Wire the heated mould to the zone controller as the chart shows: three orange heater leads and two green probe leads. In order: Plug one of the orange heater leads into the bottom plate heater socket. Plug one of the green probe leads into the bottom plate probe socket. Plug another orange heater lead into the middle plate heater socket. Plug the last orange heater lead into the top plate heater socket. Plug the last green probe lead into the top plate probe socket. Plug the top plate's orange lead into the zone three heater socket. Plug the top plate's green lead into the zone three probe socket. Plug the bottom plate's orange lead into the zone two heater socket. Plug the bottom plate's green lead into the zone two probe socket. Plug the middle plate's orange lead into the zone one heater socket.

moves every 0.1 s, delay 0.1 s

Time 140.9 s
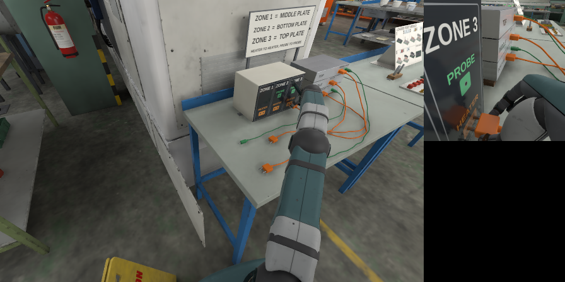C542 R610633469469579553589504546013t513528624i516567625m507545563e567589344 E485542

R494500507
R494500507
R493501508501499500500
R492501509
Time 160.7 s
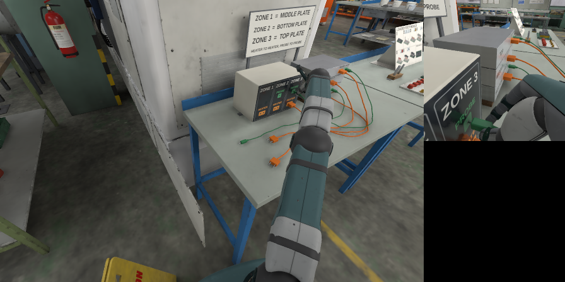C542 R611615468471579555589501546001t514535624i516556625m507545564e567587343 E485542

R494501504
R493501504
R491502505500499500500
hold
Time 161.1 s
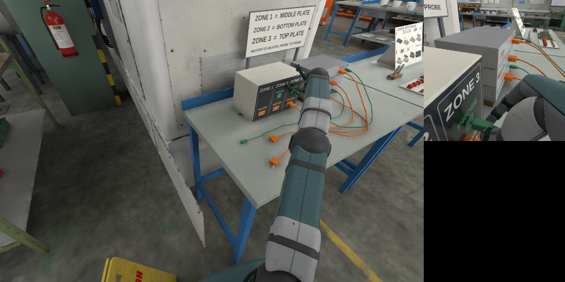C542 R610615469471579554588501547001t513535624i516557626m507545563e567589344 E485542

hold
hold
R497501500
R500500498
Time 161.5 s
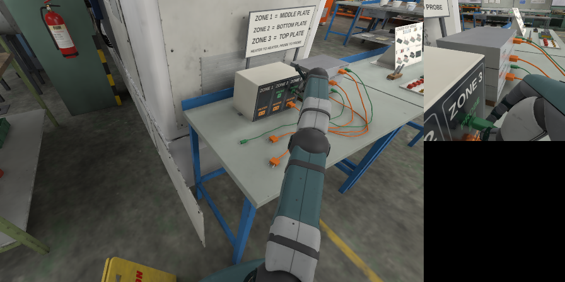C542 R609615470471579554588501547001t514535624i516557626m507545563e567589344 E485542

R500500498500500500500
R500500499
hold
hold
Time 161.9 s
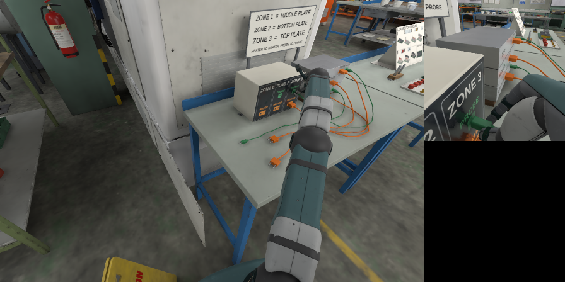C542 R610615469471579555589500547001t515535624i516557626m507545563e567587343 E485542

Rt502512496i502488495
R499500501t499500500i500499500
Rt500498500i500502500
R499498500t500496500i500504500
R502490494500501500500t500491499i499511499m500500502
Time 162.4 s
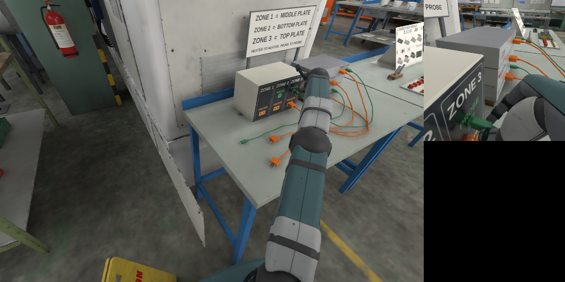C542 R610615469471579554588500547004t515533625i516558626m507545563e567588343 E485542

R505480487500501499500t500483500i499520499m500500504
R503473476498498496500t500487500i499515500m499499506
R496476469496493491500t500493500i500507500m499500506
R483490466493486485500m500500506
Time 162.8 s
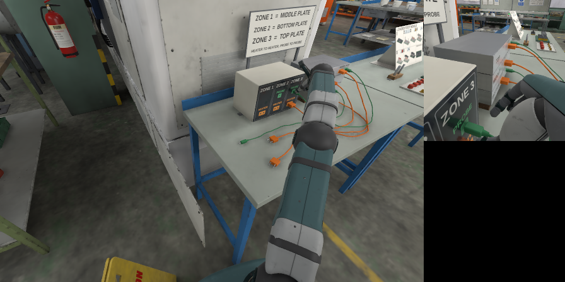C542 R611608464472580554588499547026t515519624i515576625m507545567e566578339 E485542

R471506466490479480500m500499505
R464516467488475477500m500499503
R463518465488474476500
R463518464488474476500
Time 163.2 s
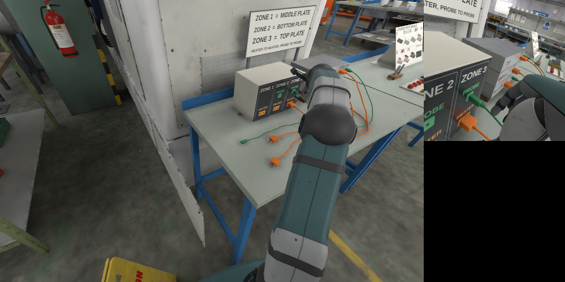C542 R602609449484591538571484569028t515517624i515577625m506543574e559559326 E485542

R463519464489473476500
R463520464489473476500
R465520463489473476500
R466519462490473476500
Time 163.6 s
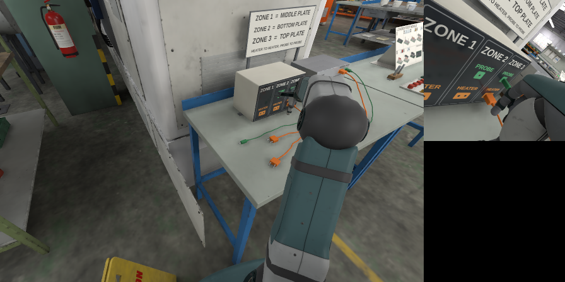C542 R588616434506597522533477592028t515517624i515577625m506543574e552548314 E485542

R467519462491473476500
R467520461491472476500
R469520461491473476500
R472519462492474478500
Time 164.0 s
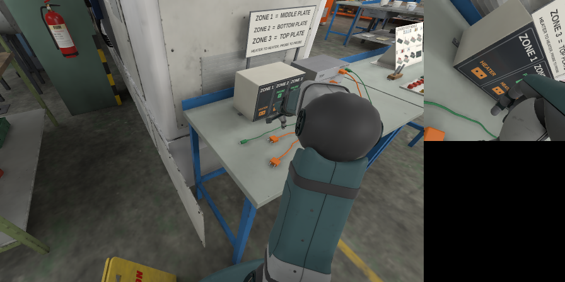C542 R576624417533593518488486598028t515517624i515577625m506543574e545541303 E485542

R476517466494477481500
R485510479496486488500
R494504493
hold
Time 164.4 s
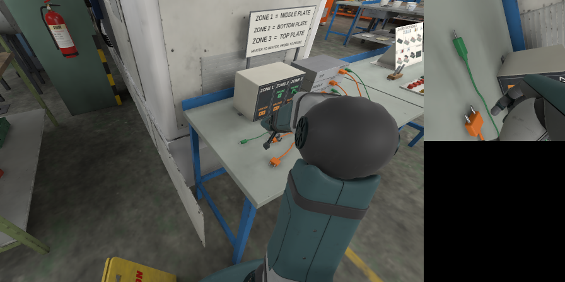C542 R568630404551583524457501590028t515517624i515577625m506543574e542538294 E485542

hold
R500504505500499500500
R501509510500499499500
R503515515501498498500
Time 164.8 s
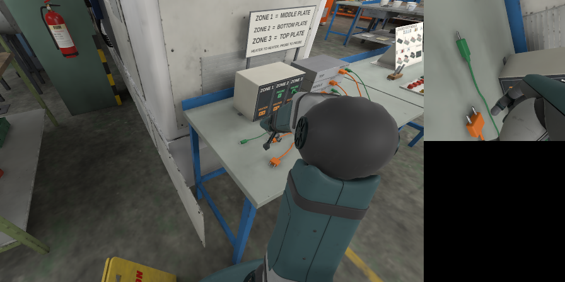C542 R567631405551583524456501590028t515517624i515577625m506543574e542538295 E485542

R504517515501498498500
R506516512501499498500
R507513507
R507511504501501500500
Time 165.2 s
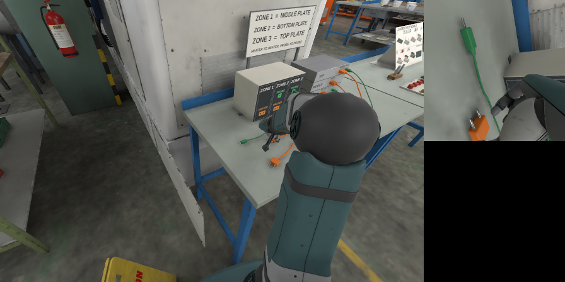C542 R569637411553581525454502589028t515517624i515577625m506543574e543541302 E485542

R505509503
R503505502500501500500
hold
hold
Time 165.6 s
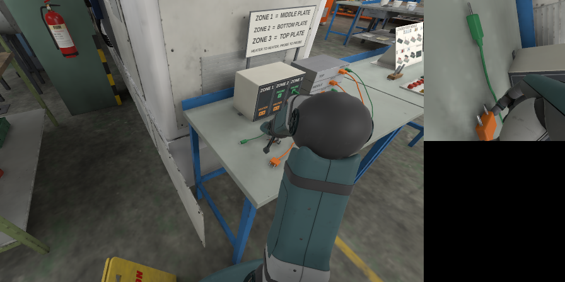C542 R571641412553581525455501590028t515517624i515576625m506543574e544542306 E485542

hold
Rt500505500i500495500
hold
hold
Rt500504500i500495500
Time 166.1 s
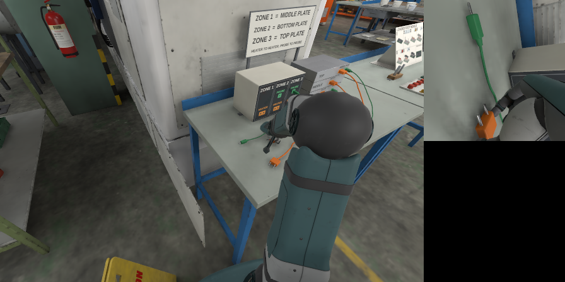C542 R571641412553581525456501590022t515521624i515573625m506543574e544542306 E485542

hold
Rt500503500i500495500
Rt500504500i501495500
Rt500504500i501494500
Rt500501500i501497500
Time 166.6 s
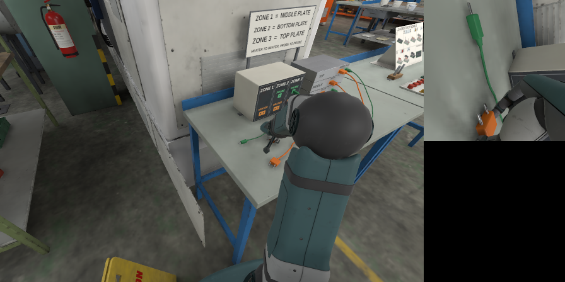C542 R571641412553581525456501590016t515525624i515570626m506543574e544542306 E485542

Rt500504499i501493498m500500498
Rt500505499m500500497
Rt501508498i501492498m500500497
Rt501506499i501495499m500500497
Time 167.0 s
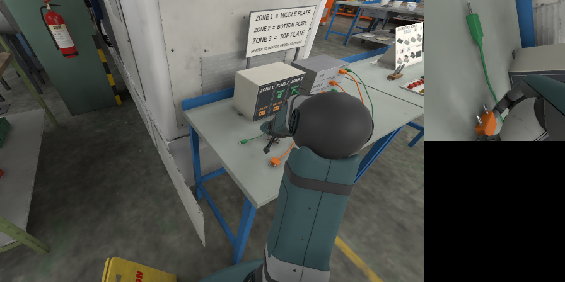C542 R571641412553581525456501590016t515525624i515568625m506543571e544542306 E485542

Rt500505499m500500497
R500501500m500500497
R501501500498503503500t501506499i501493499
R502500501496508509500t501507499m500501498
R503500502494513514500i501492499m500501498
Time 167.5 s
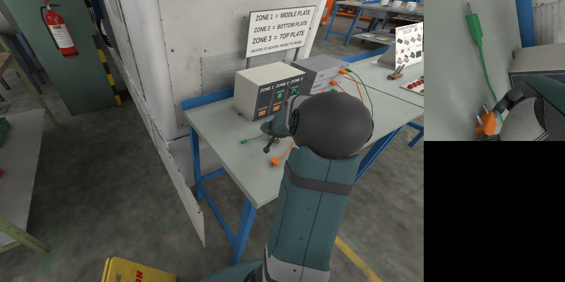C542 R571641412552582524457501590016t515525624i515568625m506544568e544542306 E485542

R504500502494517517500m500501498
R504500501495520518500
R505500500496523520500m500500499
R506501500497527521500
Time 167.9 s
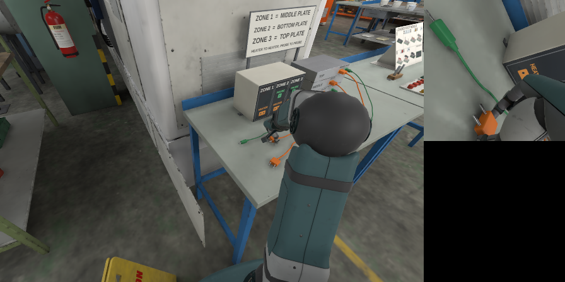C542 R572640412536593508477501597016t515525625i515568626m506545565e546543308 E485542

R506501500499530522500
R507501499502532523500
R507501497505534523500
R506502496507534522500
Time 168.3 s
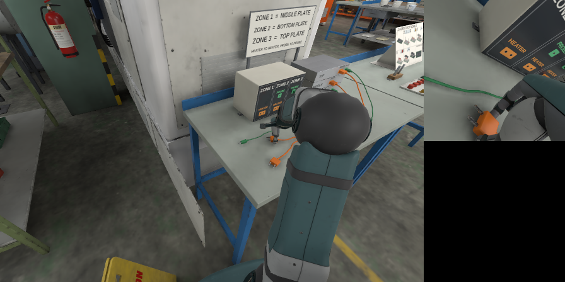C542 R572640412507600498517501598016t515525625i515568626m506545565e547544309 E485542

R506502496510534522500
R506502495512532520500
R505502494514529519500
R503503494516526517500
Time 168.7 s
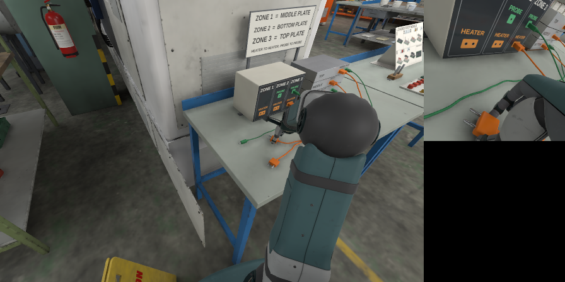C542 R573640411478596515560501580016t515525625i515568626m506545565e548543307 E485542

R503504494517523516500
R503504494518520514500
R502504494518516513500
R501504494517514511500
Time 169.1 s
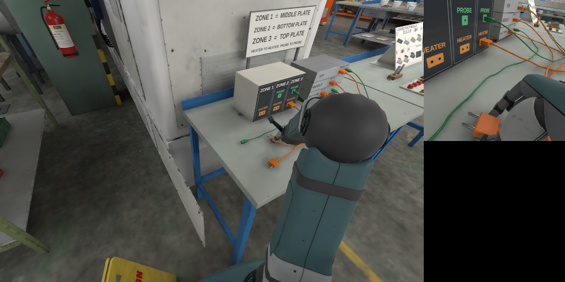C542 R574640410467583545582501557016t515525625i516568626m506545565e548542303 E485542

R501504495517511510500
R501504496516509509500
R501504497516508508500
R501503497512505505500
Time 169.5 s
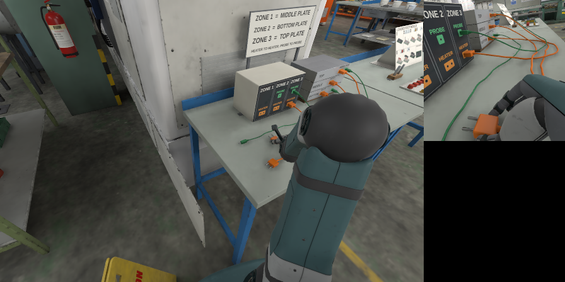C542 R574641409466564569590502543016t515525625i516568626m506545565e548542304 E485542

R501502498506503503500
hold
R500501500500500500500
hold
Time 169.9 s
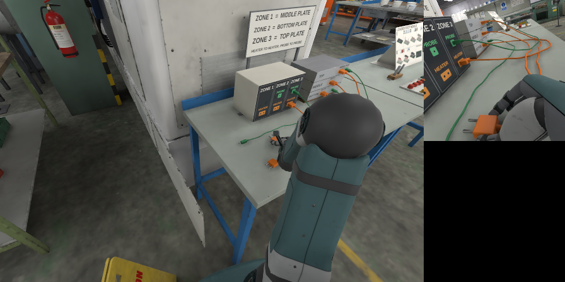C542 R574641409467554577592502538016t515525625i516568626m506545565e549543307 E485542

hold
hold
Rt502508498i500493498
Rt503514497i501488497
Rt503522493i502480493
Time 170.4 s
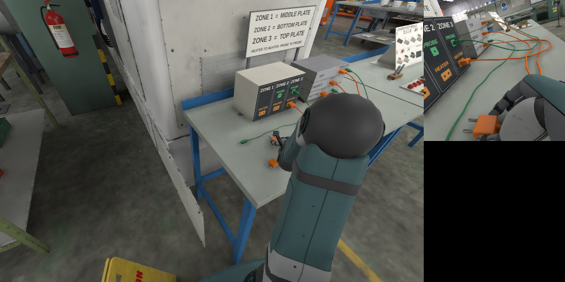C542 R574641409467555577592502539016t516525625i515568626m506545565e549543307 E485542

R501498501t503526491i504476491m500500499
R502493504i504475491
R503488507t502522493i503478493m500500498
R504485508t501514496i501485496
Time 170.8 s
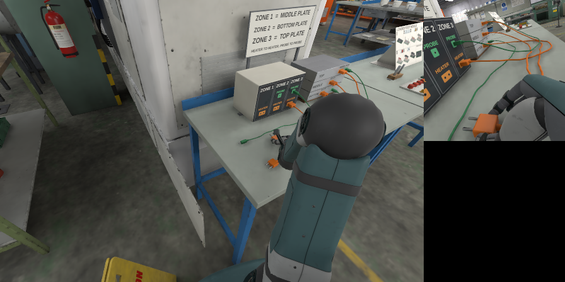C542 R575639410467555577592502539014t517527624i516567625m506545564e549543306 E485542

R507484516499500500500t501511497i501488497
R512485530498499499500
R518489543496499497500t501512497
R522494551494498497500t501514497i502487497
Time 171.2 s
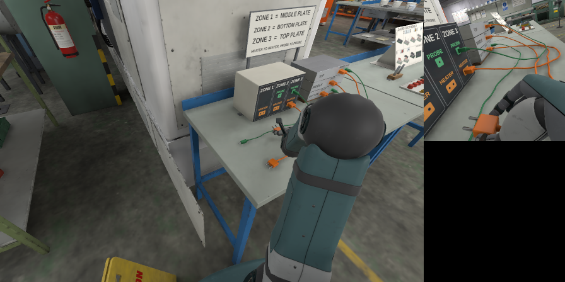C542 R578633419467557575592502539015t517526624i515567625m506545563e549543306 E485542

R523498553494498497500t500516496i502485496
R523500553494498496500t501519495i503482495
R521500546495498496500t501521494i504480494
R518500537496498497500t501523493i504477493
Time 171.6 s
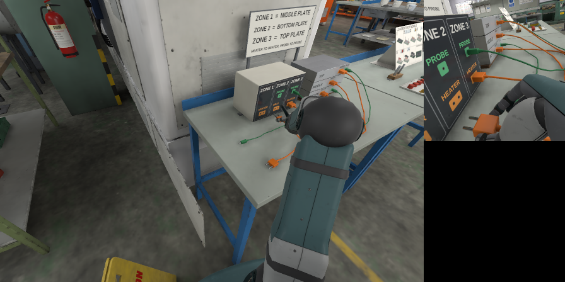C542 R587633440467565569591501542015t517526624i515567625m506545563e554551319 E485542

R513500525497499498500t501525492i504475491
R508500512
Rt501522493i503478492m500501500
Rt501515496i501485496
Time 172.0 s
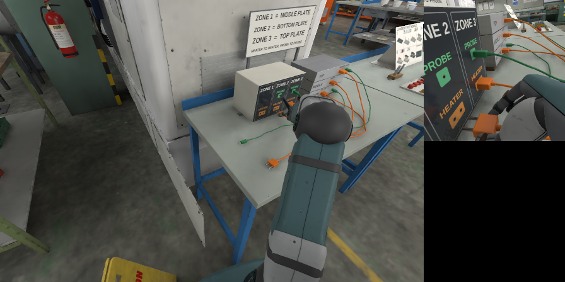C542 R591633449467568566590501544014t516526624i517567626m506545563e557558326 E485542

Rt501512497i500488497
hold
Ri501488497
R500499503500501501500t500512497
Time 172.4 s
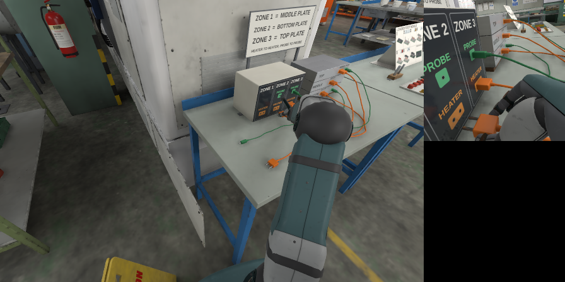C542 R591633449468568566590501544016t516526624i515567626m506545563e557558326 E485542

R501499506499501502500
R501499508499501503500
R501499508499501503500
R499499508
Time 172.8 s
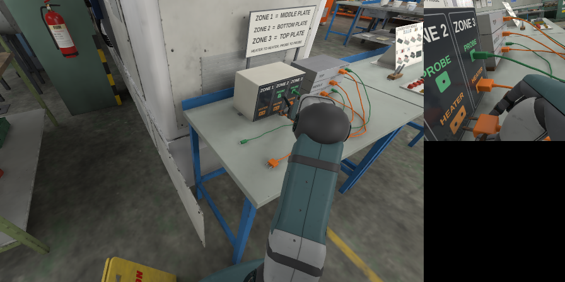C542 R591633451466567566591504542016t516526624i515567626m506545563e557560327 E485542

R497500508
R498502509
R499504509
R498502509500499500500
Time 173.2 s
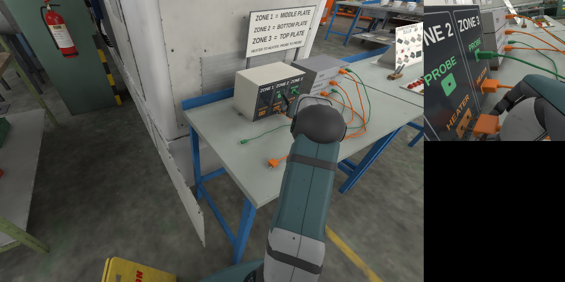C542 R591633455466567565590505542016t516526624i515567626m506545563e557562330 E485542

R496499507
R496498505t502514497i502487497
Rt503516496i502484495
Rt504518495i503482494
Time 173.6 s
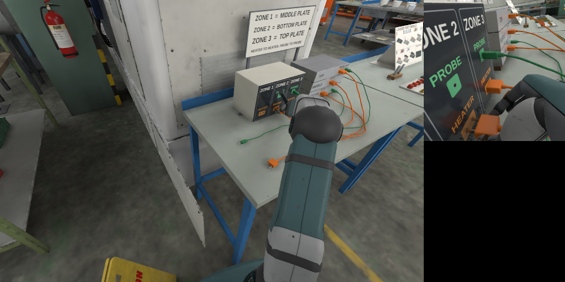C542 R590633457465567565590505543015t514526624i515568626m506545563e557564331 E485542

Rt504521494i503479493
R498500502t505527491i504474491
R497500503t507539483i507463483
R495500505500499500500t507540482i507462482
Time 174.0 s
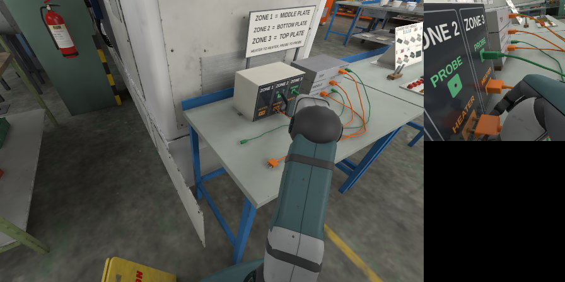C542 R590633457465567565590505543015t514526624i515567625m506545563e557564332 E485542

R494500507
R494500508500499500500i507461481
R495500507
R495500507
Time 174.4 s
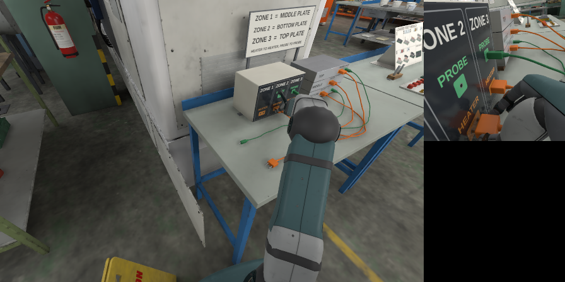C542 R589633459464567565590505544014t513527624i515567625m506545563e557565333 E485542

R493500508500499500500
R492501509
R493502508t511539482
R494502507500499500500
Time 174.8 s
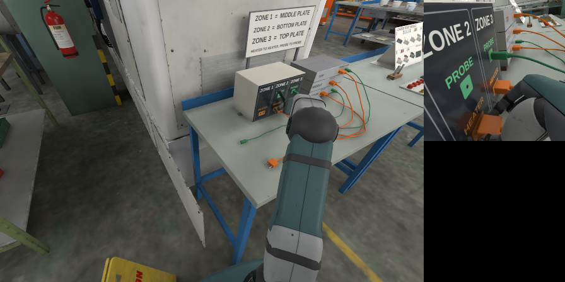C542 R587633460464567564589505545013t511528623i515567625m506545563e557566334 E485542

R494501507
Rt508538483
hold
R495502506
R495502505
R498502502
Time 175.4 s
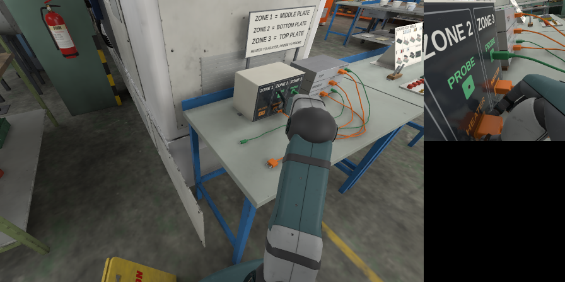C542 R587633461464567564589506545013t511528623i515567625m506545563e556566334 E485542

R500502498501500500500
R501502498
R500501499500500500500
hold
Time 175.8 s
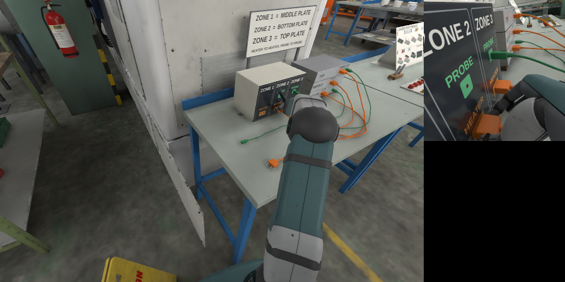C542 R588633460464567565590505544014t512528624i516567625m506545563e557565333 E485542

hold
R498501500t504530489i504469488
R498501501t501511497i501489497
Rt500499500i500501500
R500499500t500497500i499503500
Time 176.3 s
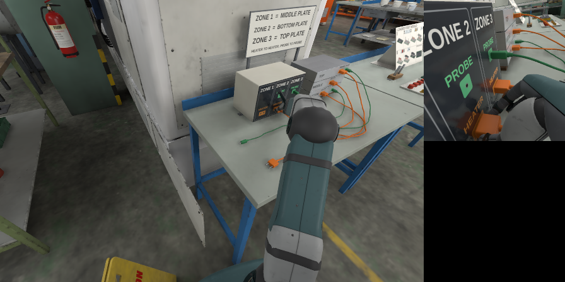C542 R588633460464567565590505544014t513527624i517568626m506545563e557565333 E485542

R503492493500501500500t500495500i500504500
R506483485500501499500t501490500i499509500m500499505
R503474475498498496500t502492500m500498507
R495474469495494492500t502496501i499503500m500498507
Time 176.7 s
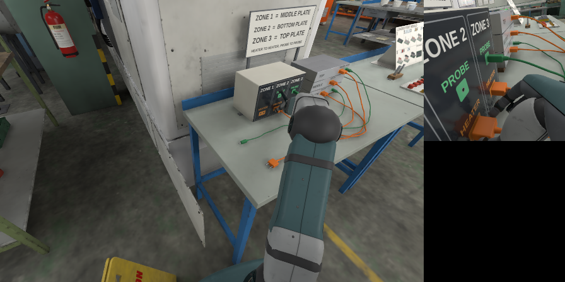C542 R589630457465567565590505544023t513521624i516574626m506545564e557562330 E485542

R479482470492487486500i500499500m500500506
R464494473489480480500i500498500m500500505
R455501475487475477500
R454503473487474477500
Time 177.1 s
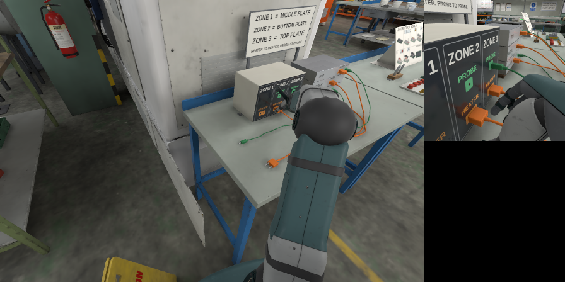C542 R582623444469579552581493558028t515517625i515577626m506544573e552552320 E485542

R455502472488473477500
R455503471489472477500
R457503470489472477500
R458504469490471478500
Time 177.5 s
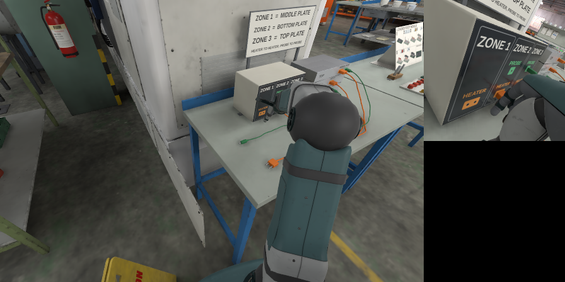C542 R565625432483594529549483586028t515517625i515576626m506543574e546545312 E485542

R459504468491471478500
R460504467491471479500
R462504466492470479500
R465505466492470479500
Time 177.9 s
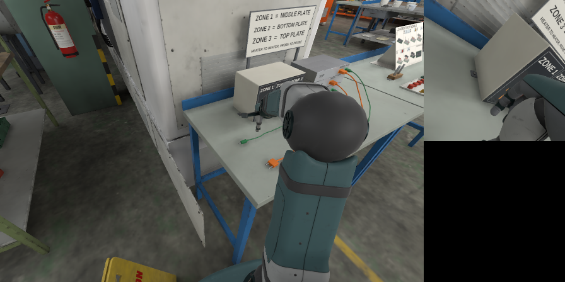C542 R550627417506599514505486599028t515517625i515576626m506543574e540541302 E485542

R467505466493471480500
R471504469494473483500
R481502480497483489500
R492501492
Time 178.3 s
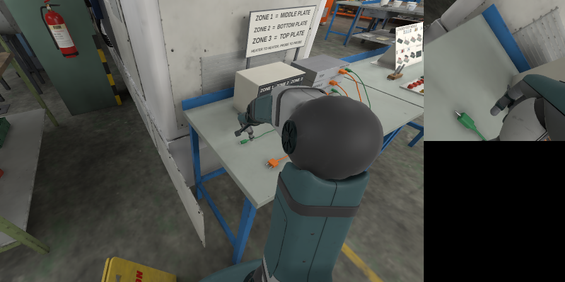C542 R539628404529595513463499593028t515517625i515576626m506543574e537537293 E485542

R498501499499499500500
hold
R499500501
R500501501t501506500i500494500
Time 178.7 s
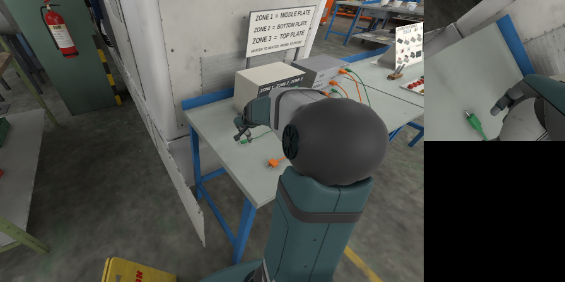C542 R537628401532594513457502590028t515517625i515576626m506543574e537537291 E485542

R500507505501499499500
R500513510501497498500t501506500i500494500
R500518514501496497500t500502499i500498499
R500519514501497497500t500511497i501489497m500500499
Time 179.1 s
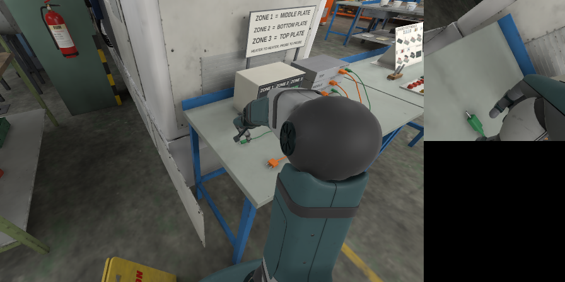C542 R537631404533593515455502589019t515523625i515570626m506543574e536538294 E485542

R502517510502498498500t500503500i500498500m499500500
R504514505t501512497i501489497m500500499
R504512502t502524492i503477492m500500497
R503509502500501500500t499496501i499504501m500500501
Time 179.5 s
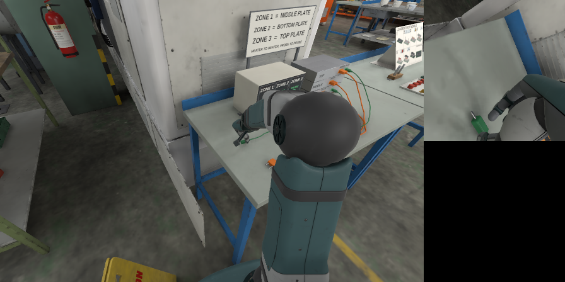C542 R538638408535592517453502588008t516530623i516563624m506543574e537540301 E485542

R502506501t499489503i498512503
Rt499487503i498514503
Rt500494501i500505501
Ri500504501
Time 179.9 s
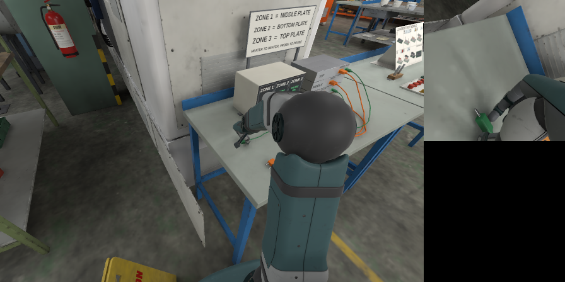C542 R538640408535592517453502588012t515527624i515565625m506543574e537541303 E485542

Rt500508500i500498501
Rt500507500i500497501
Rt500507500i500496500
Rt500506500i500493500
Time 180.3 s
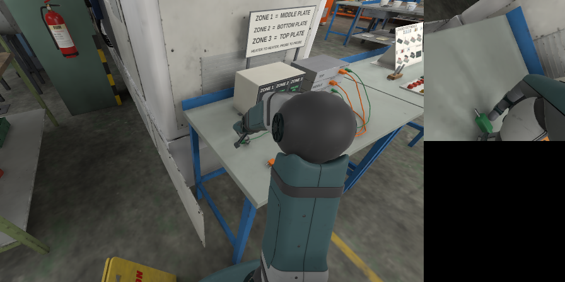C542 R538640409535592517453501588010t515530625i515566626m506543574e537541303 E485542

Rt500505500i501493500
Rt500505500i501492500
Rt500505500i501491499
Rt500502499i501494498
